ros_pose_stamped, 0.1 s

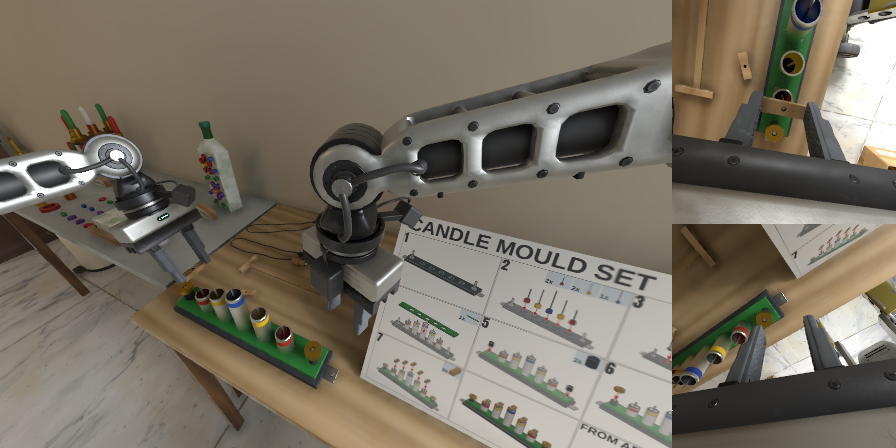R 313 72 959, 0 0 -100, -47 -88 0, 40. L 339 379 925, -3 -29 -96, -99 12 -1, 43. Base. Camera 123 27 1244, 78 25 -58, 30 -95 0
right_pose: {position: {x: 0.3125, y: 0.0720, z: 0.9588}, orientation: {x: 0.970, y: -0.241, z: 0.000, w: 0.000}}
right_gripper: {position: 0.0404}
left_pose: {position: {x: 0.3394, y: 0.3795, z: 0.9254}, orientation: {x: 0.656, y: -0.740, z: 0.102, w: 0.108}}
left_gripper: {position: 0.0434}
base: {forward: 0.0000, left: 0.0000, turn_left: 0.000}

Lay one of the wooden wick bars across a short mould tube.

right_pose: {position: {x: 0.3128, y: 0.0720, z: 0.9587}, orientation: {x: 0.970, y: -0.241, z: 0.000, w: 0.000}}
left_pose: {position: {x: 0.3372, y: 0.3815, z: 0.9114}, orientation: {x: 0.655, y: -0.740, z: 0.102, w: 0.110}}
left_gripper: {position: 0.0334}
